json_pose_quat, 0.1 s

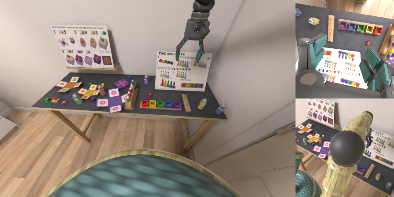R 645 -76 356, 0 0 -100, 1 100 0, 83. Camera 128 17 573, 67 14 -73, 21 -98 0
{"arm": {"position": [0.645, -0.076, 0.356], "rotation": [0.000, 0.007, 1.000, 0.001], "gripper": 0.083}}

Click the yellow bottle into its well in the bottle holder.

{"arm": {"position": [0.645, -0.107, 0.322], "rotation": [0.000, 0.025, 1.000, 0.001], "gripper": 0.055}}
